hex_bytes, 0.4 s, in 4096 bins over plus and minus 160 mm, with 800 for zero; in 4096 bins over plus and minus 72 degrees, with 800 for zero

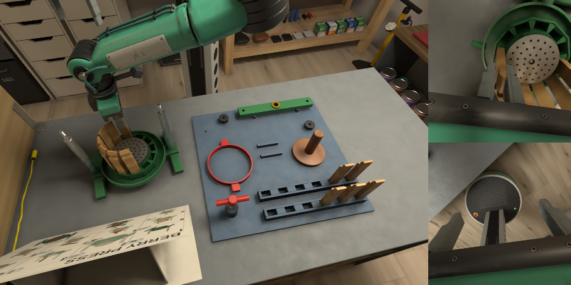R -378 354 667, 0 100 0, -95 0 30, 110. L -277 541 445, 0 100 1, 35 1 -94, 13. Base. Camera 684, -1 83 56, 100 2 0

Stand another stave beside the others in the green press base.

8008008008008008000008008007FC802804800C37800800800
